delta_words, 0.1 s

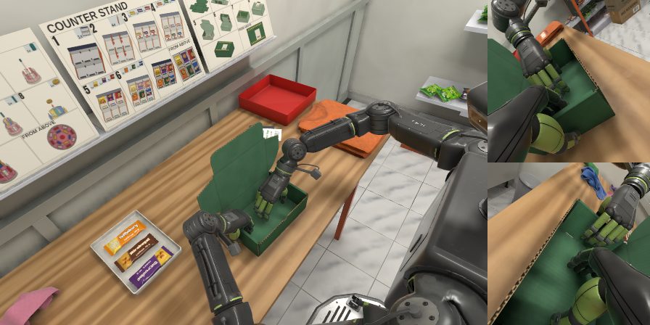R 58 799 585, -2 100 0, -70 -1 -71, 80, tips 14 0 124, 21 94 125, 4 95 125, -13 95 122, -28 96 107. L -50 782 473, 8 99 7, -68 11 -73, 23, tips 16 -30 125, 21 -68 126, 4 -68 126, -12 -68 122, -28 -65 109. Base. Camera 816, -4 70 72, 100 6 0

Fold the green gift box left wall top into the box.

R right 4 down 14 away 1 tipright 1 close 15t499507501i500500500m500494501r500499500 L left 6 down 5 near 5 ccw 1 tipright 1 close 15t500491497i500507498m500505499r500502499l500502500 B500500500
